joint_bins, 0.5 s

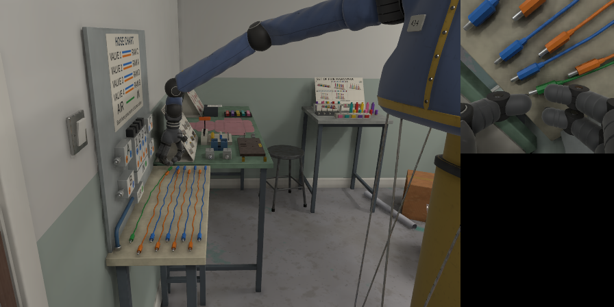R joints 72 60 -106 56 -53 5 52, 771 -819 27, 9 -5 -100, 77 63 3, 13, tips 0 -18 159, 15 17 160, -15 17 160. Torso joints 915. Base. Camera 870 773 606, -22 -92 -32, -97 23 1

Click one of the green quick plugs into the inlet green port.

122 130 142 137 126 109 203 22 128 128 128 128 128 128 128 128 128 128 128 128 128
